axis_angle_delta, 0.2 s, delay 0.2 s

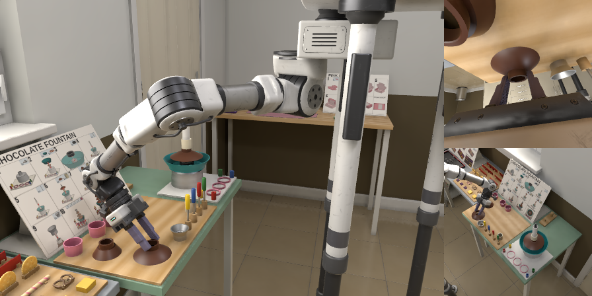R 587 184 47, -63 2 -78, -4 -100 0, 37. Base. Camera 176 947 562, 26 -92 -29, -96 -27 0

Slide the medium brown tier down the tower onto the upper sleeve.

position: 0.1 -0.7 2.7; rotation: -0.03 0.01 1.00 1.0; gripper: 2.4
